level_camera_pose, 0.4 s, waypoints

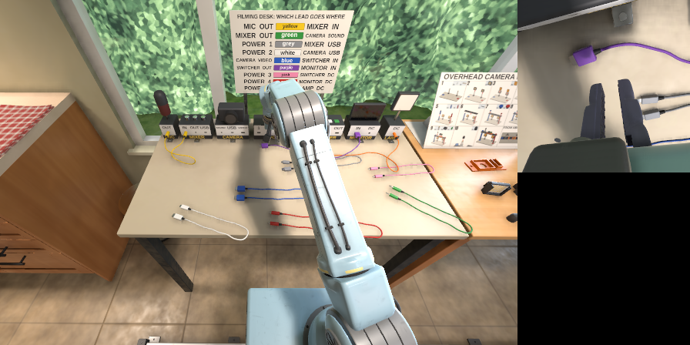R 50 588 713, 1 99 16, 100 -1 -1, 15. Base. Head 0 49. Camera 1469, 0 75 66, 100 0 0
R513647428501599516600499499015 B500500500 E500500

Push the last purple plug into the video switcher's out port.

R505651430501599515600500499015 B500501500 E499500
